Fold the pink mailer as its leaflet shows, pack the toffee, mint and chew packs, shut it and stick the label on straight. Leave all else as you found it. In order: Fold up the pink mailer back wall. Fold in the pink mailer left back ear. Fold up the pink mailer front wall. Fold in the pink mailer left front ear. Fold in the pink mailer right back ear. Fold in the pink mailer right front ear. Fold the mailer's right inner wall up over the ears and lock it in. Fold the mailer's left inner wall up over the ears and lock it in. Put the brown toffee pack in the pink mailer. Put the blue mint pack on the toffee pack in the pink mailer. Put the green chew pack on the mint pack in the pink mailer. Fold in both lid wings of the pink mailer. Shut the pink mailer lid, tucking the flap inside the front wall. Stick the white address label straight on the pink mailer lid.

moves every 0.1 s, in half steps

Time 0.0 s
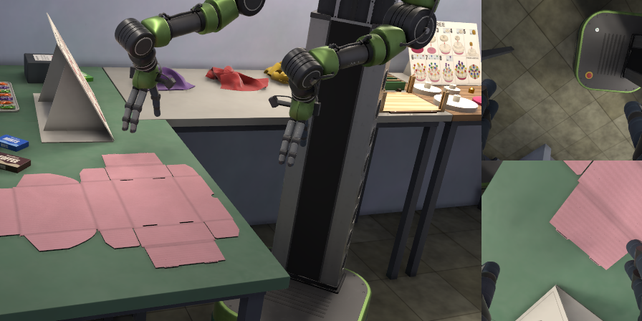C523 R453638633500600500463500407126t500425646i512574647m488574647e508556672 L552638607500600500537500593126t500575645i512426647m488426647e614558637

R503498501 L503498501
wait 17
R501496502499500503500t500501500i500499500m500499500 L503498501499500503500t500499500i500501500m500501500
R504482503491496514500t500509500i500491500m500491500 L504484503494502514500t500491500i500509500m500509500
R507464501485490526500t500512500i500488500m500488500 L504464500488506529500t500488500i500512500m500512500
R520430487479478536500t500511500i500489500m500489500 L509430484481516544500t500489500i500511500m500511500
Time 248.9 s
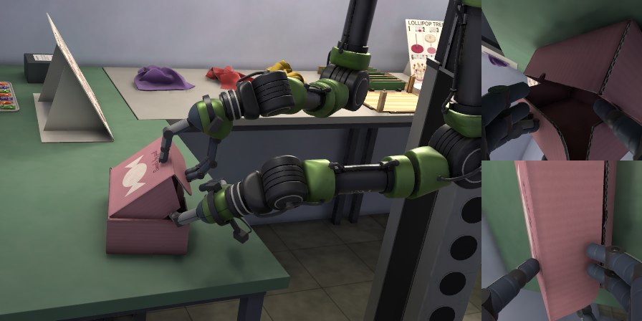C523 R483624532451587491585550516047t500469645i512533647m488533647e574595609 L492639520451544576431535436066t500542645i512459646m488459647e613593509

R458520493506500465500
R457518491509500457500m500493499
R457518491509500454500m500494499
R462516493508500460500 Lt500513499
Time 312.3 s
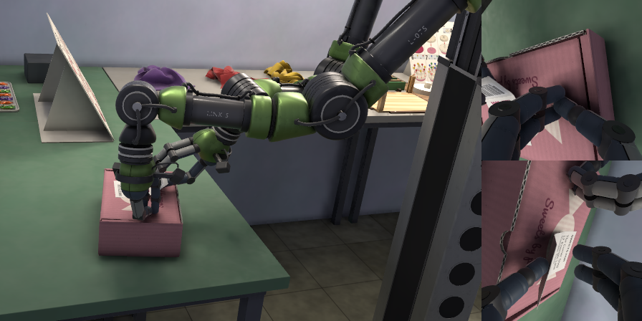C523 R476635540421557476459423451025t500478646i512520647m488520646e571592608 L472642515515586548488550414000t500501643i512495647m488494646e551578511

hold
R502498495
R502498495t500501499
hold
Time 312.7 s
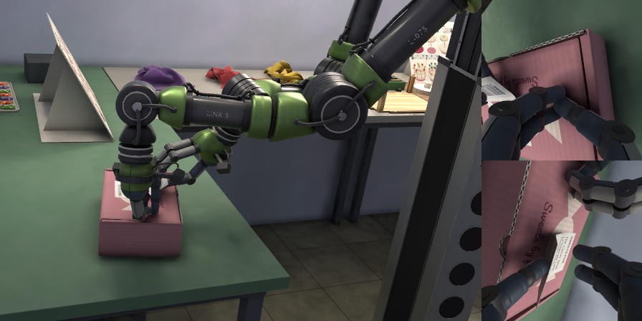C523 R477634539421557476459423451025t500478646i512520647m488520646e571592607 L472642515515586549488550414000t500501643i512495647m488494646e551578512

hold
hold
hold
R501500497
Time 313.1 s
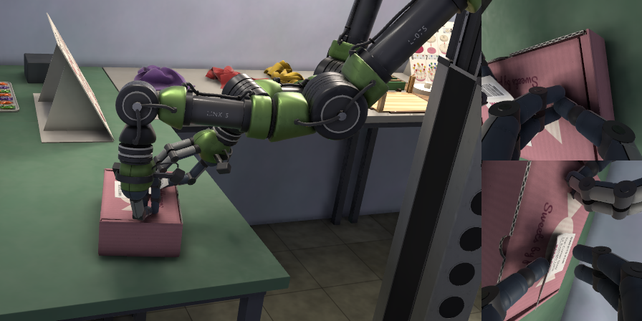C523 R477634538421557476459423451025t500478645i512520647m488520646e571592607 L472642515515586548488550414000t500501643i512495647m488494646e551578512

R500502496
hold
R500500496t500501500
R500500496
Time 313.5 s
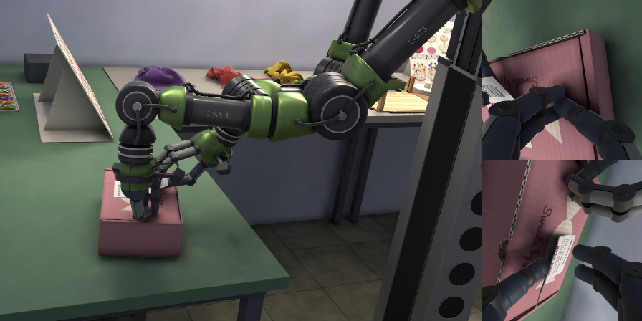C523 R477634537421557476459423451024t500479645i512520647m488520646e570591607 L472642515515586549488550414000t500501643i512495647m488494646e551578512

hold
R501502497
hold
hold
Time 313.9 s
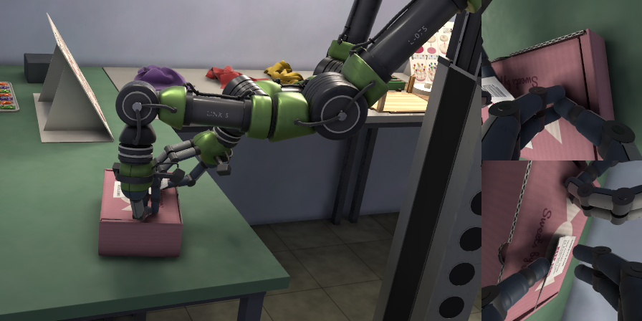C523 R477635537421557476459423451024t500479645i512520647m488520646e570591606 L472642515515586549488550414000t500501643i512495647m488494646e551578511

hold
Rt500500501
hold
hold
R498502501t500499500
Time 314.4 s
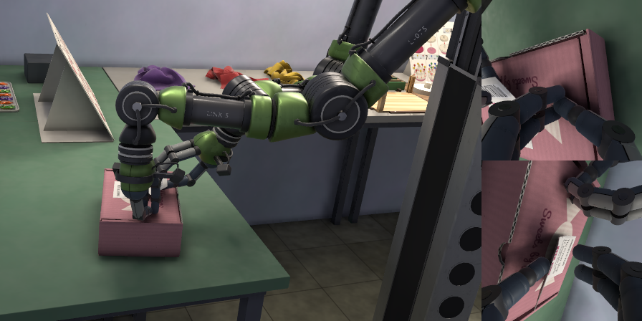C523 R477635537421557476459423451024t500479646i512520647m488520646e570591606 L472642515515586549488550414000t500501643i512495647m488494646e551578512

hold
hold
hold
hold
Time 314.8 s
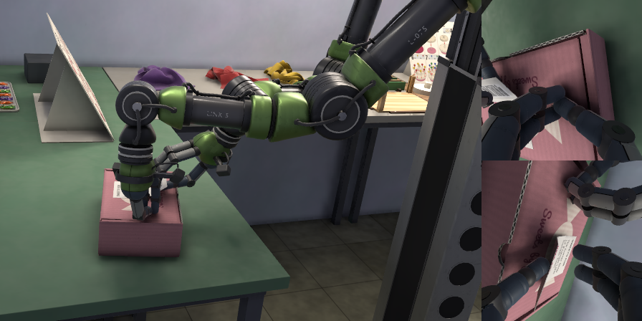C523 R477635537421557476459423451024t500478646i512520647m488520646e570591606 L472642515515586549488550414000t500501643i512495647m488494646e551578512

L504506507
Rt500500499 L504494507
L504480507
L501470506m500507498
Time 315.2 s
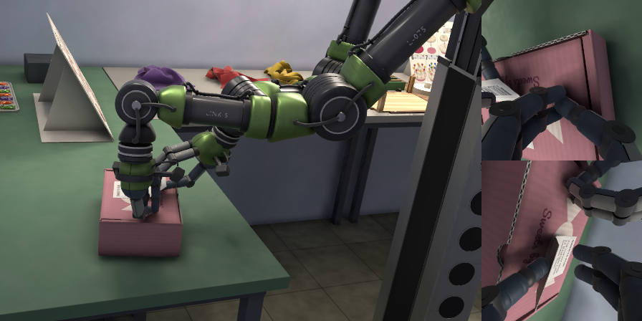C523 R476635537421557476459423451024t500479645i512520647m488520646e570591606 L472641515516586548489550414000t500502644i512495647m488496647e551579512

L484466513498502501500t500499500i500502499m500503499
L466470521499506503500t500499500m500502499
L449478527500508504500
Rt500499501 L442482531501508506500
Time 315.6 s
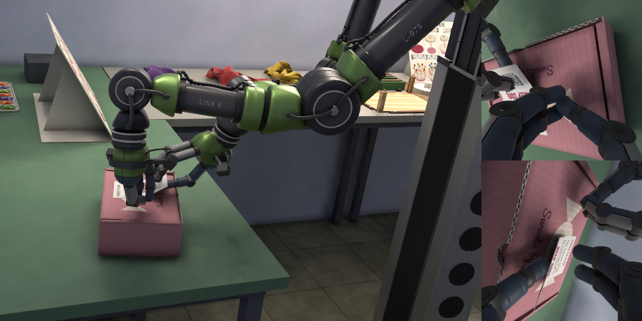C523 R476635537421557476459423451024t500479645i512520647m488520646e570591606 L467636518516587547486550414000t500503645i512495647m488496647e547576513

R499500503 L446488543502508508500
L453492557502508508500t500498499m500503498
L461494566502508508500t500501500i500501499m500501499
L465496571503508510500
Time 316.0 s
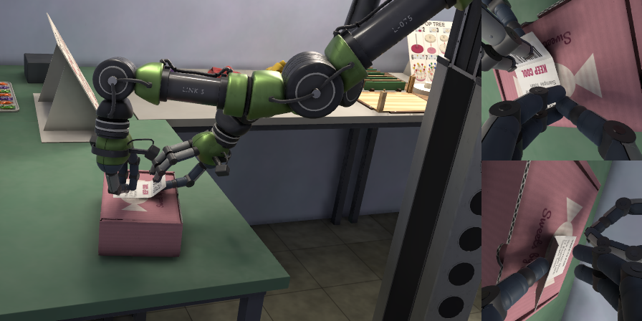C523 R476635537421557476459423451025t500478646i512520647m488520646e570591606 L458635526515587548480550416000t500503645i512495646m488496647e540570516

L474504571t500501500m500502499
L487514568t500499500
L495522550
L502524529
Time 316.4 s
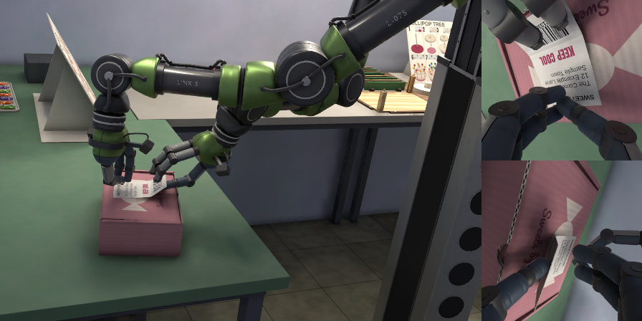C523 R476635537421557476459423451025t500478646i512520647m488520646e570591606 L455637537514586548477550417000t500503645i512495646m488496647e537567520

L504522512
L505520504
L504518503t500500499
Rt500501500 L503516501
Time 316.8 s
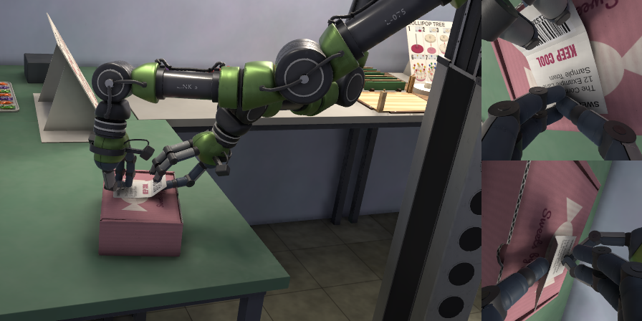C523 R476635537421557476459423451025t500478646i512520647m488520646e570591607 L455641538514586548477550417000t500503644i512495646m488496647e537566521

L503516501
L503518501t500498499i500504498m500504498
Rt500500499 L503518501t500498500i500505498m500507498
Lt500499500
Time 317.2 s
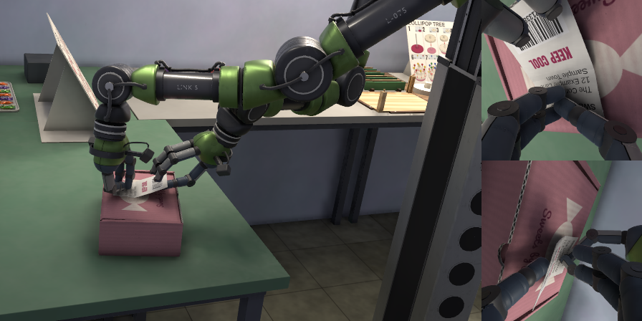C523 R477635537421557476459423451024t500479646i512520647m488520646e570591606 L455642538513586549476550417000t500501642i512495646m488494646e536565521

Li500504499
hold
Rt500501500
hold
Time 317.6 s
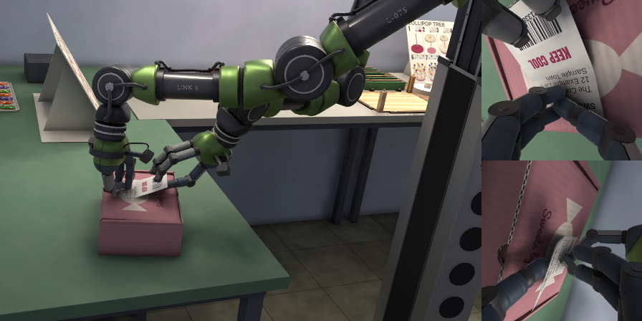C523 R476635537421557476459423451024t500479645i512520647m488520646e570591606 L455642538513586549476551417000t500500643i512495647m488494647e536565521

hold
R503500501
R505500502
R508500502
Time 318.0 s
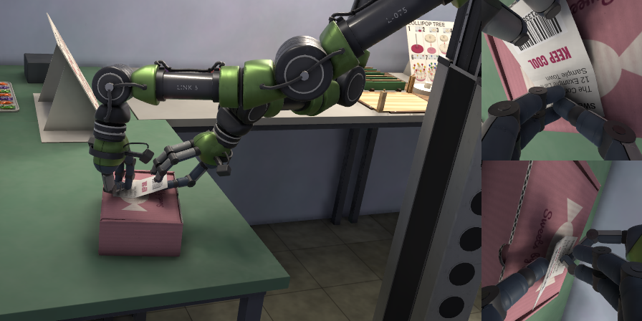C523 R477635537421557476459423451024t500478645i512520647m488520646e570591606 L455642538513586549476551417000t500500643i512494647m488494647e536565521

R511498503
R511498503t500501500
R514498504
R514498504
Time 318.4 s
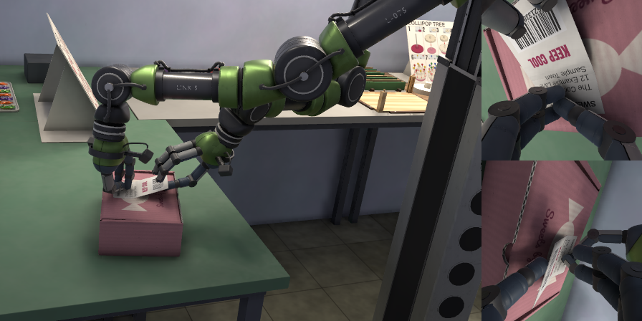C523 R478635538421557476459423451026t500477646i512520647m488520646e571592607 L455642538513586549476551417000t500500643i512494647m488494647e536565521

R514498504
R513498502t500503499
Rt500503498
Rt500503498
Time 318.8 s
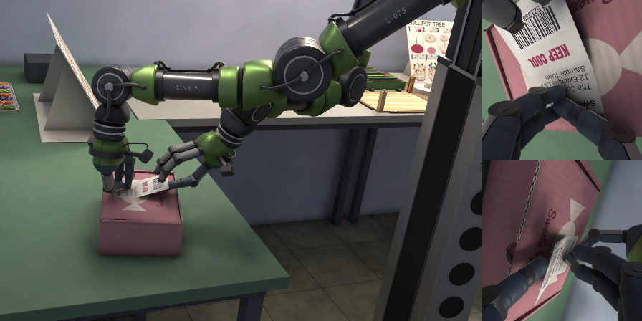C523 R478635538421557476459423451025t500478646i512520647m488520646e572592608 L455642538513586549476551417000t500500643i512494647m488494647e536565521

Rt500503498
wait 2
R507498501
R510498502
R511498503
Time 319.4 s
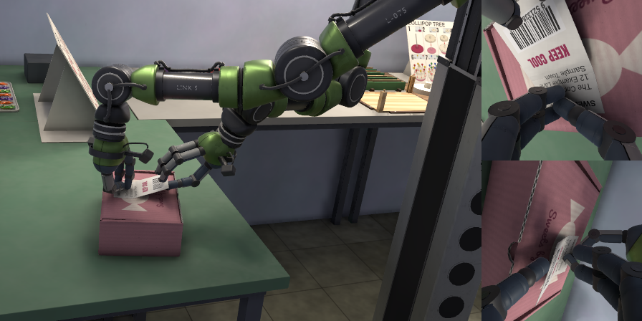C523 R479635538421557476459423451024t500479645i512520647m488520646e572592608 L455642538513586549476551417000t500500643i512494647m488494647e536565521

R513498502
R514500504
R508500502t500499500
R505500502t500499501
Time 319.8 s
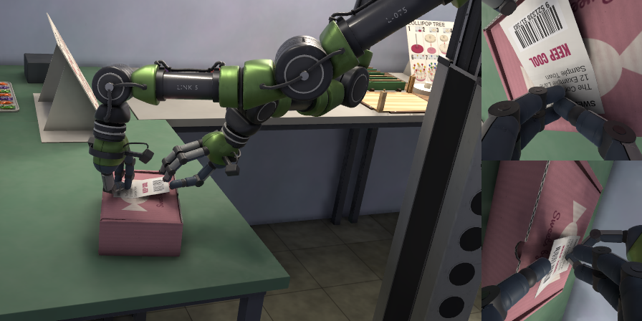C523 R481635538421557476459423451023t500480645i512520647m488520646e573592609 L455642538513586549476551417000t500500643i512494647m488494647e536565521

R505500502
hold
hold
hold
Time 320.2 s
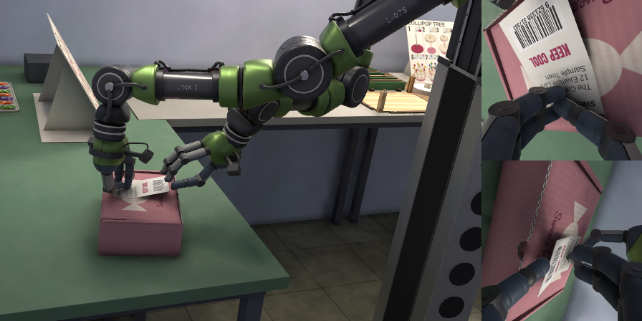C523 R482635538421557476459423451024t500479646i512520647m488520646e573592609 L455642538513586549476551417000t500500643i512494647m488494647e536565521

hold
R509500504
R520498507
R533492514493504499500
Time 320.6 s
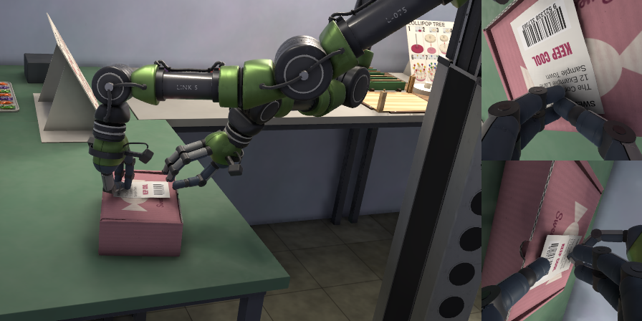C523 R483635539421557476459423451024t500479646i512520647m488520646e574593610 L455642538513586549476551417000t500500643i512494647m488494647e536565521

R540488524486506499500
R538482537479506500500
R531480554477504499500
R525474577474500498500
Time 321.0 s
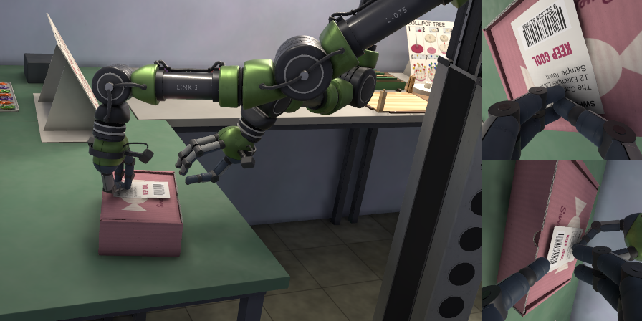C523 R489632544421555473457419460024t500479646i512520647m488520646e581594618 L455642538513586549476551417000t500500643i512494647m488494647e536565521

R522468600469496496500
R516466602471492497500
R511470592476492497500
R503478569483492498500
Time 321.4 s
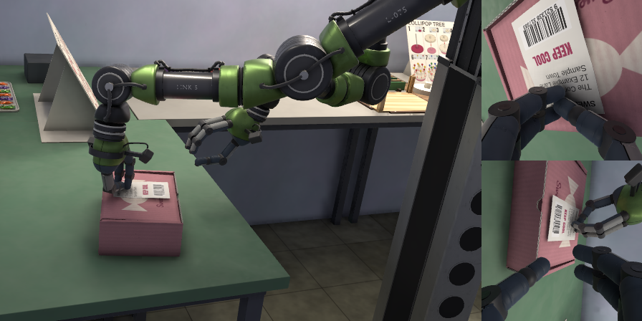C523 R492627560423552462456414472024t500479646i512520647m488520646e593595631 L455642538513586549476551417000t500501643i512495647m488494647e535565521

R500486547488494499500
R499492528
hold
hold
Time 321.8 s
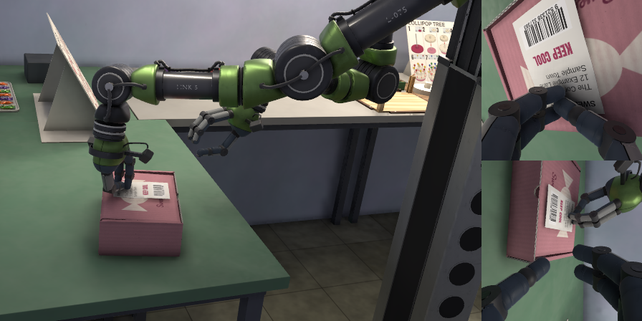C523 R492625566425550457457413476024t500479646i512520647m488520646e597594633 L455642538513586549476551417000t500500643i512495647m488494647e535565521

hold
hold
L506508503
L506500503
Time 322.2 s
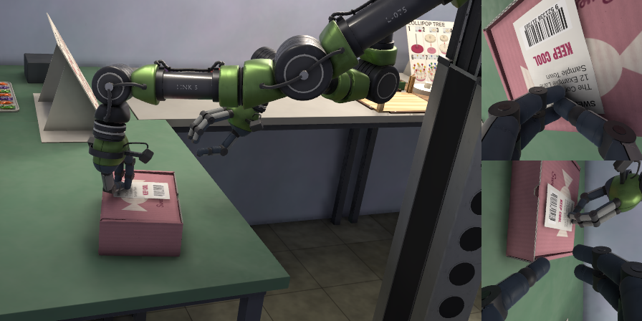C523 R492625566424550457457413476024t500479646i512520647m488520646e598594633 L455641538513586549476551417000t500501643i512495647m488494647e536565521

L506488503
L513480502
L541478505496494497500t500498500
L568484509498490496500m500503498
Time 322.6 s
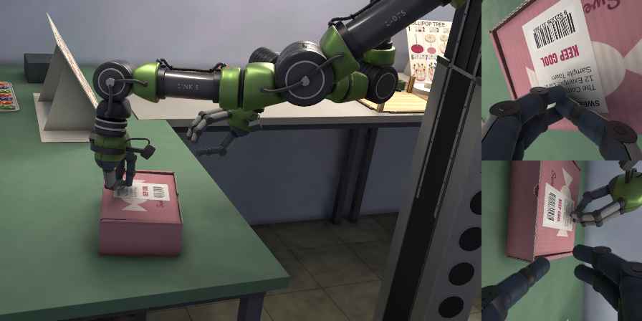C523 R492625566425550457457413476024t500479646i512520647m488520646e598594633 L456639538513587548477550416000t500503644i512496646m488497647e539568521

L566500508499490498500
L541516505t500498499i500502499
L517528502t500498499i500503499
L504532500t500497499i500504498m500504498
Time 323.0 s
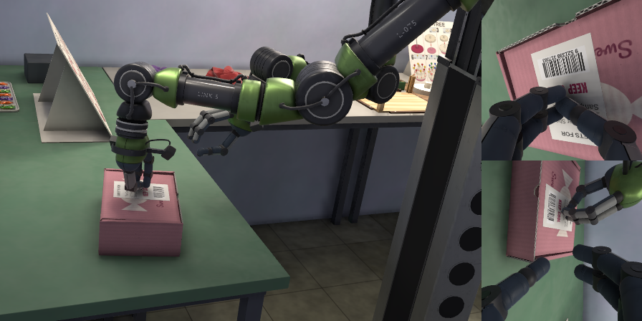C523 R492625566424550457457413475024t500479646i512520647m488520646e598594633 L464641540511587548481550415000t500503644i512496646m488496647e547576521

L502524499i500503498
Li500504498m500507498
L503506501
L503496501
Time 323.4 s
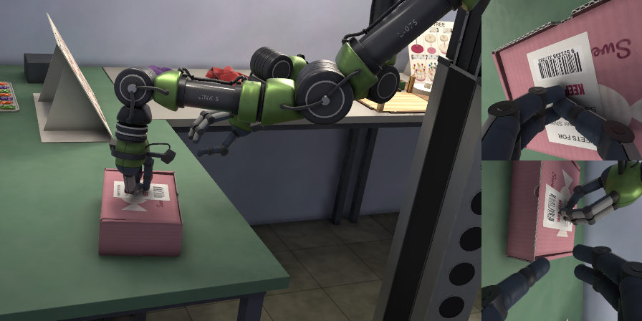C523 R493625566424550457457413476024t500479646i512520647m488520646e598594633 L464642539511587549481550416000t500500643i512494646m488495647e547575521

L503484501
L510476502498500496500
L540478506499500494500t500501500i500502499m500502498
L569486511497500490500
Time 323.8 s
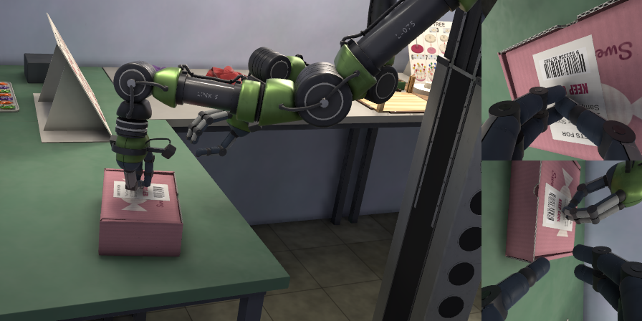C523 R492625566425550457457413476024t500479646i512520647m488520646e598594633 L466639540513587548482550415000t500502644i512495646m488497647e548577521

L565506511497500490500t500499499i500502499m500503498
L540518508t500495498i500505498m500505498
L515528503t500494497i500506497m500507497
L505532502t500494497m500507497
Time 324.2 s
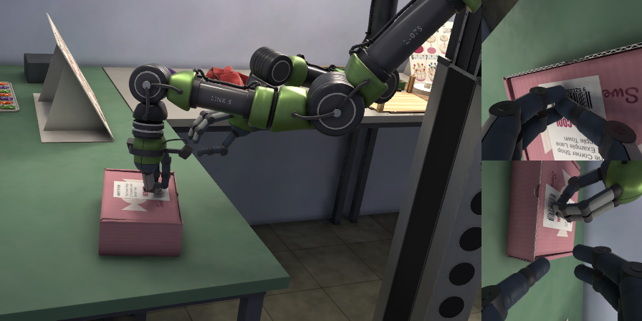C523 R492625566424550457457413476024t500479646i512520647m488520646e598594633 L474641541516587547484549415000t500502644i512496646m488496646e554580522

L502524499t500497499i500504498m500505498
L503520501t500498500i500503499m500506499
L503520501m500507499
hold
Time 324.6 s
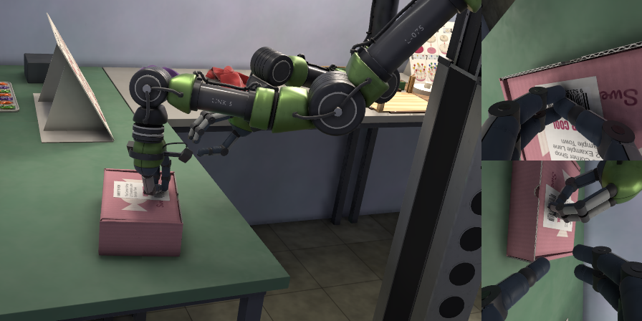C523 R493625566424550457457413475024t500479646i512520647m488520646e598594633 L474642541515586548483550415000t500500643i512495646m488495646e553580522

hold
L504510503
L504502503
L504490503
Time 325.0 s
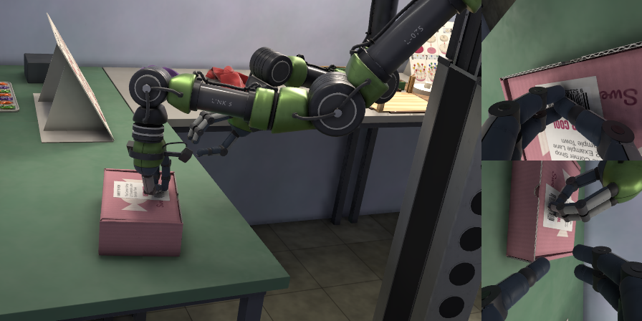C523 R492625566424550457457413476024t500479646i512520647m488520646e598594633 L474642541516586548484550415000t500501644i512495647m488495647e554580521

L504482498
L507478478
L511482458t500502501i500501500m500501499
L512498459
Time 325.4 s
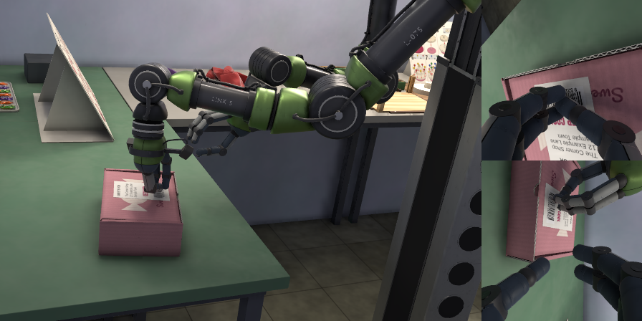C523 R492625566424550457457413476024t500479646i512520647m488520646e598594633 L475639537516587547484549415000t500503645i512495647m488496647e555581521

L506514474
R502500499 L502528490t500500499
L501532497i500502499m500502499
L500524500t500498499i500503498m500503498
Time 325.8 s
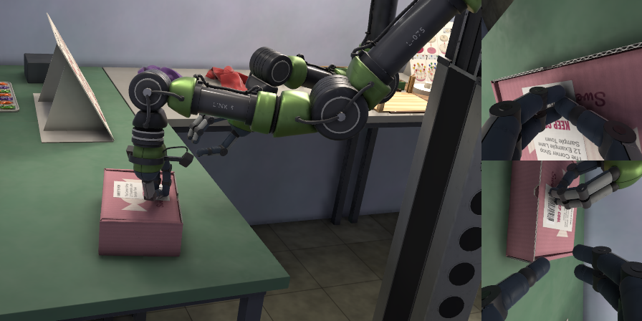C523 R492625566424550457457413475024t500479646i512520647m488520646e598594633 L475642535516586547484550415000t500501643i512495647m488494647e555581519

L503518501t500497499i500505497m500509497
L503508501t500498500i500504498m500509498
L503496501m500509498
L504486503
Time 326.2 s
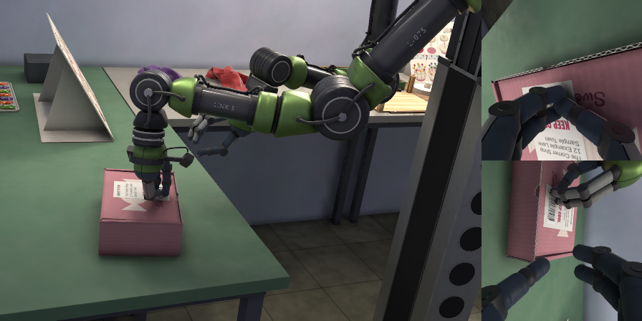C523 R492625566424550457457413476024t500479646i512520647m488520646e598594633 L475642535516586548484550415000t500501644i512495646m488495647e555581519

L496478502
L466476496500500504500t500501501i500502500m500502499
L438480490503500510500
L442498488503500510500t500501500m500501499
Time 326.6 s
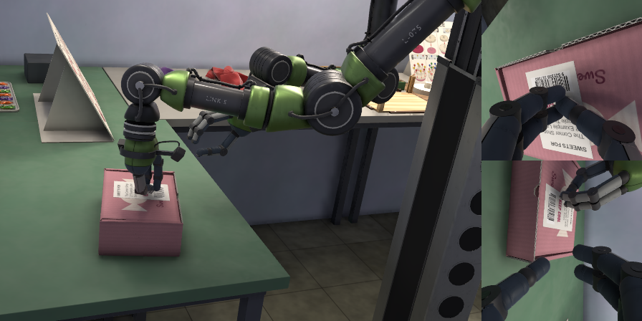C523 R492625566424550457457413476024t500479646i512520647m488520646e598594633 L468639534514587548482550415000t500503645i512495647m488496647e552579519

L464516492t500502500i500501499m500501499
L487528498t500501500
L500530500t500498499i500503498m500504498
L503522501t500497499i500504498
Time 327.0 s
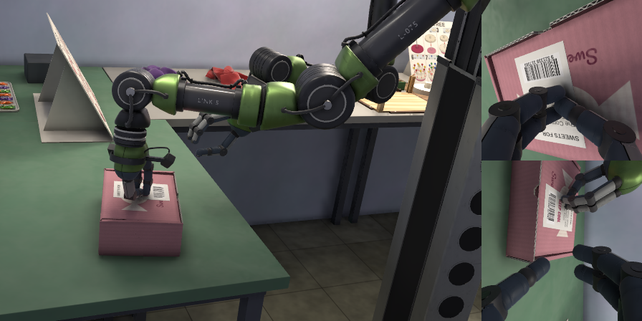C523 R492625566424550457457413476024t500479646i512520647m488520646e598594633 L465642533512586549481550416000t500501643i512495647m488495647e548576519

Lt500496499i500506498m500509497
L504508503t500498500i500505498m500509498
L504496503
L504486503
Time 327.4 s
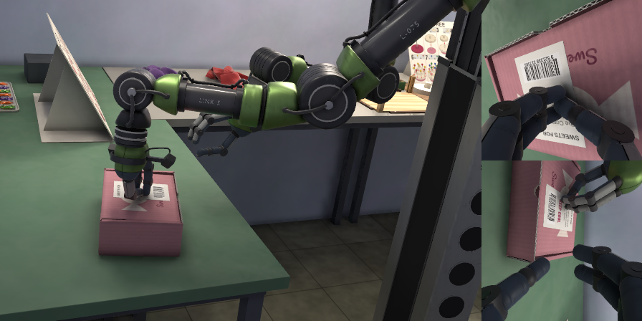C523 R492625566424550457457413476024t500479646i512520647m488520646e598594633 L465641533512586549481550416000t500501644i512495647m488496648e548576518

L498476501
L468474495500500504500t500503501i500501500m500500499
L440482489501500511500t500503501
L444498489
